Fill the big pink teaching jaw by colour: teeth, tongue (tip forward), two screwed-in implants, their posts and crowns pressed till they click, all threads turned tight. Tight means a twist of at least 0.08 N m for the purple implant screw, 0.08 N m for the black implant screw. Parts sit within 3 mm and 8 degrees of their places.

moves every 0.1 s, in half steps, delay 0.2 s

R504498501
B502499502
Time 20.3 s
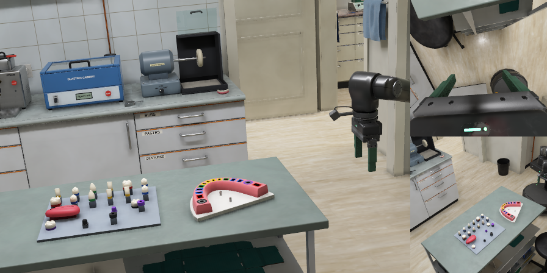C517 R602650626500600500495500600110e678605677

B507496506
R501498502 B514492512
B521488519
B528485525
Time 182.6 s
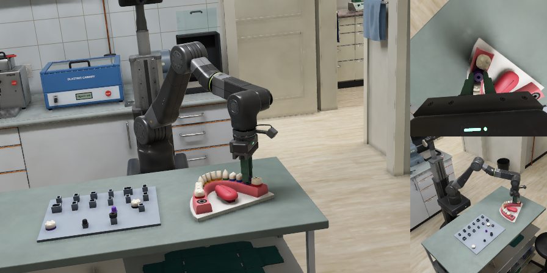C517 R516659636500600500447500415020e476576715

R498498501500586500510
R498498501500552500506
R498498501498510499500
R498498501498462499500
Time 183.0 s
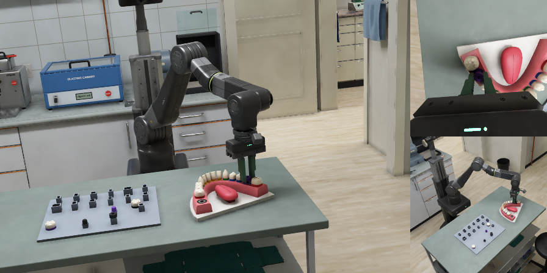C517 R516659636500600501405500468022e476576715

R499498504500426500500
R498498501500404500500
R498498501500396500500
R498498501500400500500
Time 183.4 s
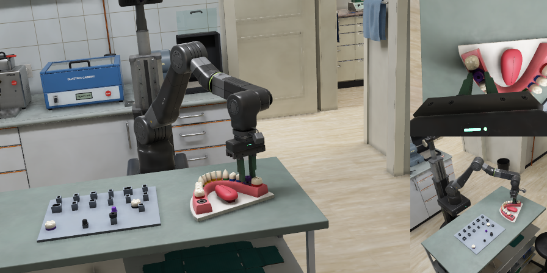C517 R516659636500600500422500437026e476575716

R499498502500412500491
R498498501500448500500
R498498501500490500500
R498498501500538500500
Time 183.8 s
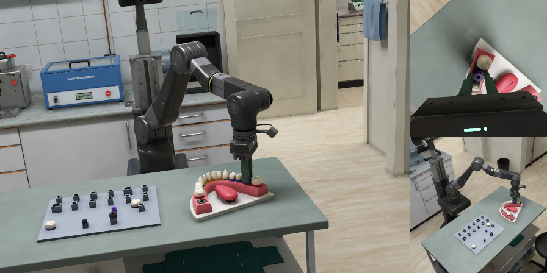C517 R516659635500600500481500402025e476575715

R498498501500576500500
R498498501500596500500
R498498501500604500500
R498498501500600500500
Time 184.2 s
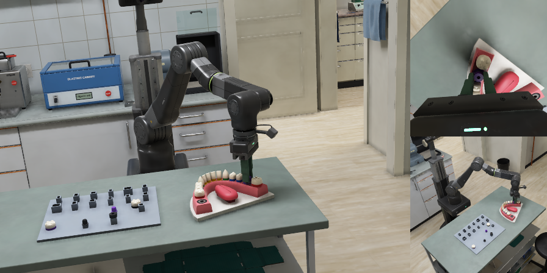C517 R516659635500600500447500415021e476576715

R498498501500588500510
R498498501500552500505
R498496501500510500500
R498496501500462500500
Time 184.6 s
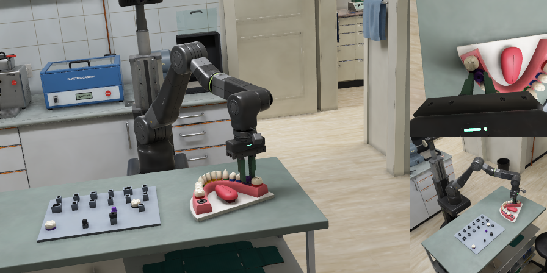C517 R516659636500600500405500468021e476576715

R498496501500424500500
R497498503500404500500
R498500501500396500500
R499498502500400500500
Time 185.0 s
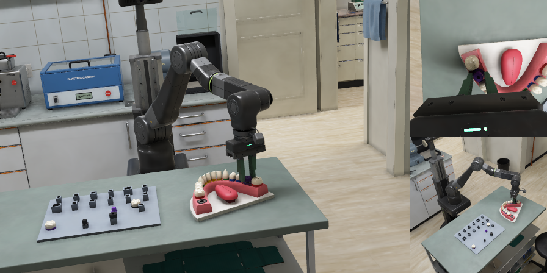C517 R516659635500600500423500437026e476576715

R499498502500412500500
R498498501501446498500
R498498501
hold
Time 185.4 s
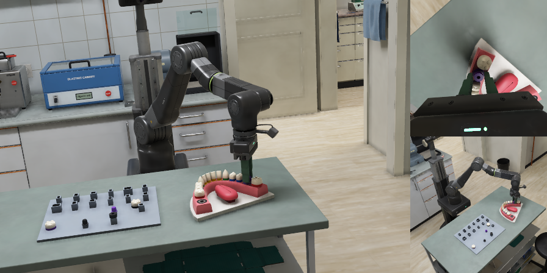C517 R516659635499600500481500402026e476576715

hold
R498498501498502499491
R498498501498508499500
R497498503500540500500
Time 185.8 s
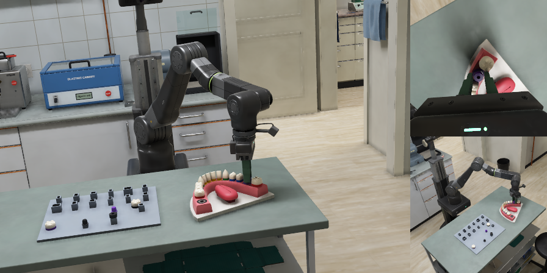C517 R516659635500600500483500401026e476575715

R499498502500574500500
R498498501500596500500
R498498501500604500500
R498498501500600500500
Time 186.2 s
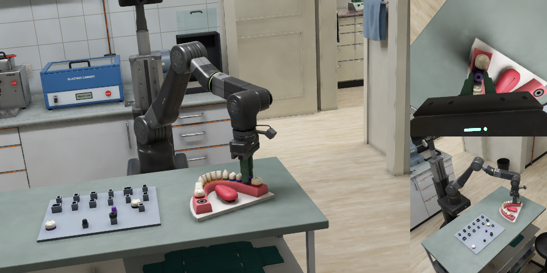C517 R516659636500600500439500421021e476575716

R498498501500588500510
R498498501500552500505
R498498501500510500500
R498498501500462500500
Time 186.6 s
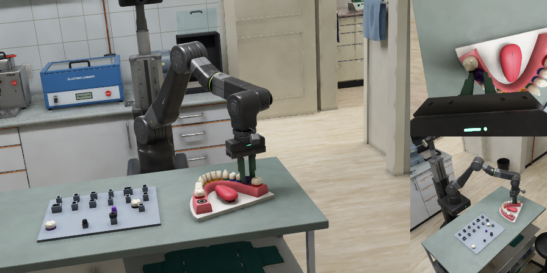C517 R516659636500600500405500470031e476575716

R498498501500424500500
R498498501500404500500
R499498502500396500500
R499498502500400500500
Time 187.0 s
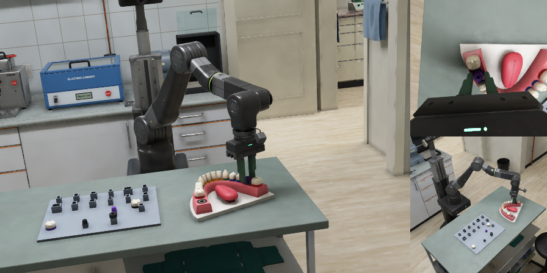C517 R516659635500600500429500429026e476575715

R498498501500412500491
R498498501500448500500
R498498501500490500500
R498498501500538500500
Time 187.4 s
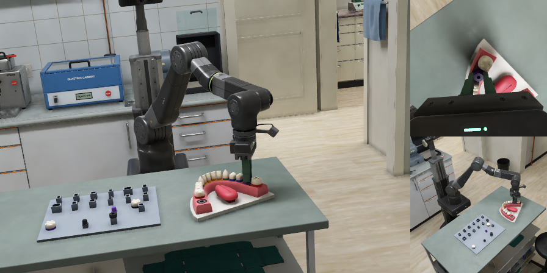C517 R516659635500600500483500402021e476576715

R498498501500576500500
R498498501500596500500
R497498503500604500500
R497498503500600500500
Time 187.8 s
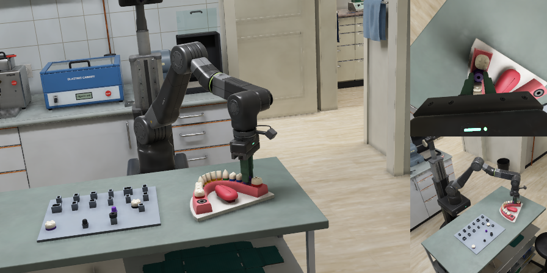C517 R516659635500600500439500421021e476576715

R497496503500588500510
R498496501500552500505
R498496501500510500500
R498496501500462500500
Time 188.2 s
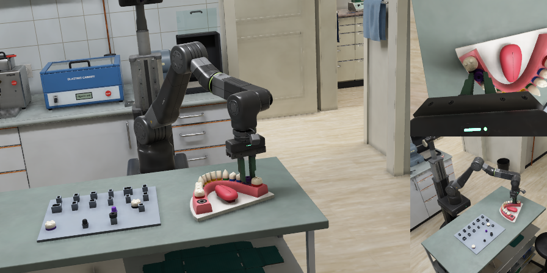C517 R516659635500600500405500470021e476575715

R498496501500424500500
R498498501500404500500
R498500501500396500500
R498498501500400500500
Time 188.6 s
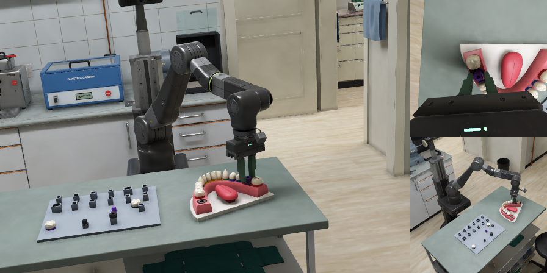C517 R516659635500600500429500429026e476576715

R499498502500412500491
R499498502500448500500
R498498501498490499500
R498498501498538499500
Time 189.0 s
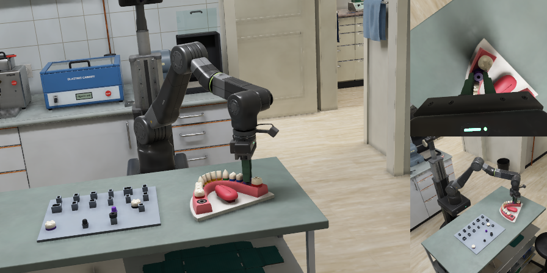C517 R516659635499600501483500402020e476576715

R498498501500576500500
R498498501500596500500
R498498501500604500500
R498498501500600500500
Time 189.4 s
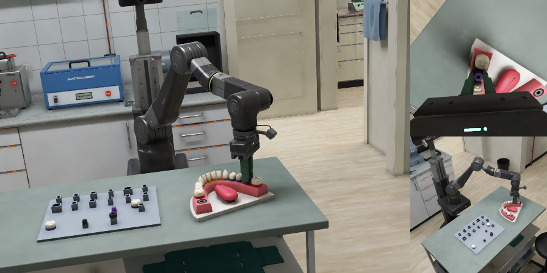C517 R516659636500600500439500421020e476576715

R498498501500588500510
R498498501500552500506
R498498501498510499500
R498498501498462499500
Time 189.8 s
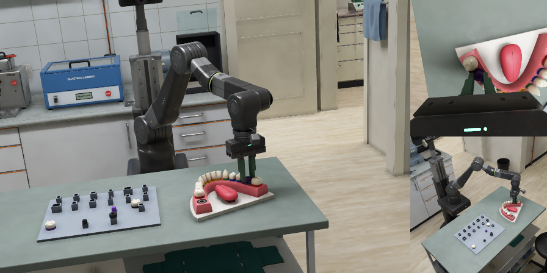C517 R516659636500600501405500470020e476576715

R498498501500424500500
R498498501500404500500
R498498501500396500500
R499498502500400500500
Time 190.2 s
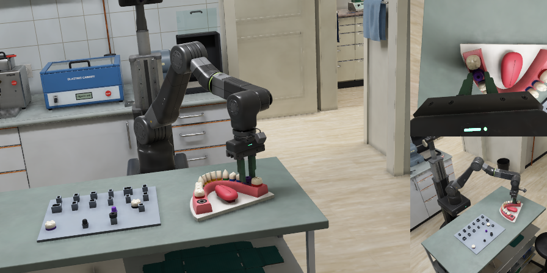C517 R516659635500600500429500429026e476575715

R499498502500412500500
R497498503500448500500
R497498503500482500500
hold
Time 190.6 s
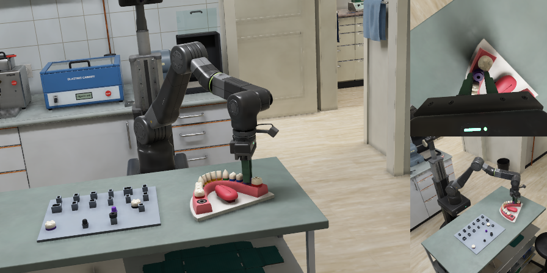C517 R516659635500600500483500402026e476575715

hold
R498498501500502500491
R498498501500510500500
R498498501500540500500
R499498502500574500500
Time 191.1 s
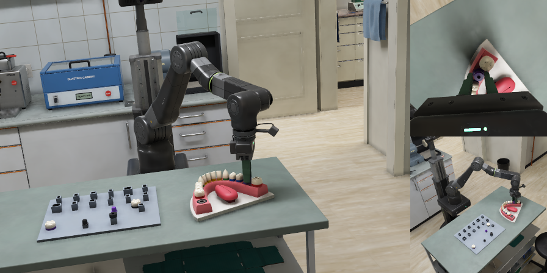C517 R516659636500600500483500401026e476576715

R499498502500596500500
R498498501498604499500
R498498501498600499500
R498498501500588500510
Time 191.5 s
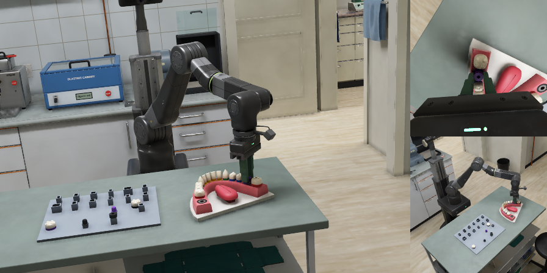C517 R516659636500600501431500427021e476575715

R498498501500552500505
R498498501500510500500
R498498501500462500500
R498498501500424500500
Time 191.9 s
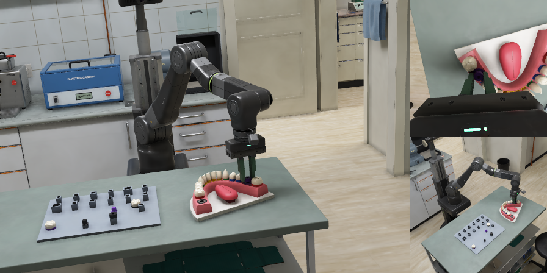C517 R516659636500600500405500470030e476575715

R498498501500404500500
R499498502500396500500
R499498502500400500500
R498498501500412500491
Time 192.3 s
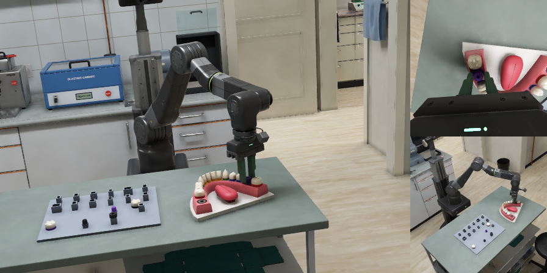C517 R516659635500600500437500423026e476576715

R498498501500448500500
R498498501500490500500
R498498501500538500500
R498498501498576499500
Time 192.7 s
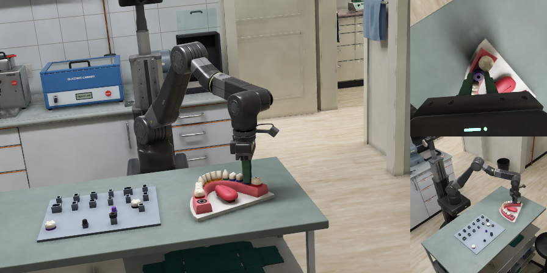C517 R516659635499600500483500401026e476576715

R498498501498596499500
R498498501500604500500
R498498501500602500500
R498498501500588500510
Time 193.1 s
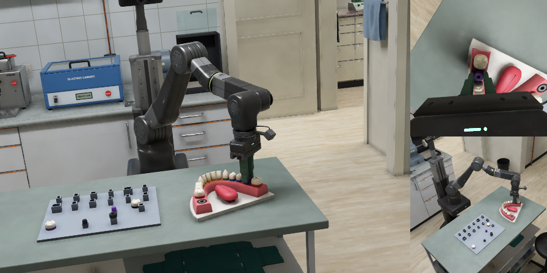C517 R516659636500600500432500427021e476576715

R498498501500552500505
R498498501498510499500
R498498501498462499500
R499498504500424500500
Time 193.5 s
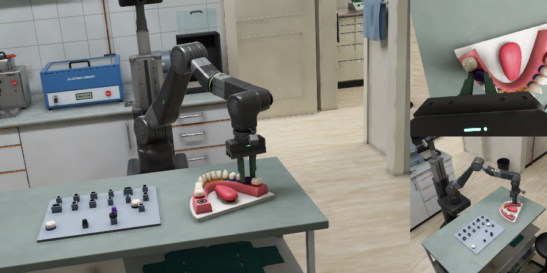C517 R516659635500600500404500471031e476575715

R499498502500404500500
R498498501500396500500
R498498501500400500500
R498498501500412500491
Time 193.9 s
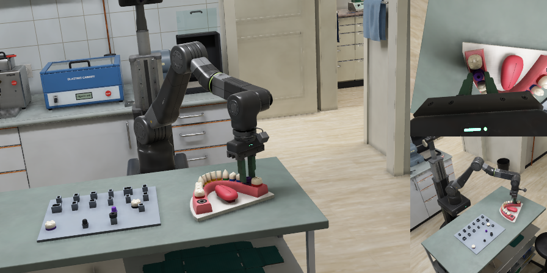C517 R516659635500600500437500423026e476575715

R498498501500448500500
R498498501500490500500
R498498501500538500500
R498498501500576500500
